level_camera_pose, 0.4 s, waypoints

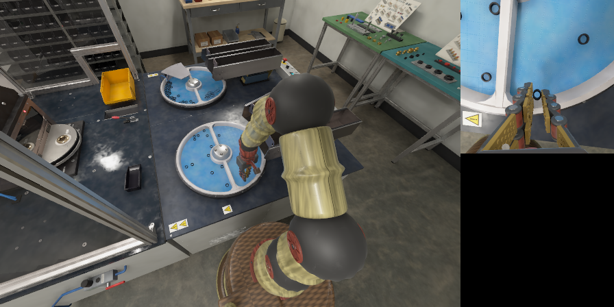R 81 841 456, 1 100 -1, 86 0 51, 13. Base. Camera 899, 0 81 58, 100 0 0
R520710364501600499586500551013 B500500500

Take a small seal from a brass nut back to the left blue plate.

R518719371500600500585500552012
